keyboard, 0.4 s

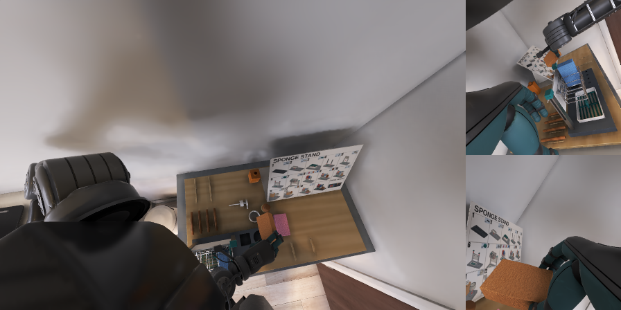R 136 656 -59, 52 79 32, 72 -61 33, 48, tips 15 15 124, 24 78 125, 6 78 125, -10 41 62. L -300 641 -168, 18 98 11, -82 21 -54, 52, tips 15 -13 125, 23 -81 126, 7 -80 125, -10 -40 66. Base. Camera 887, 0 92 39, 100 0 0

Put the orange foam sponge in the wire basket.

R> a87 r54 s17 k8 q9 l14 x15
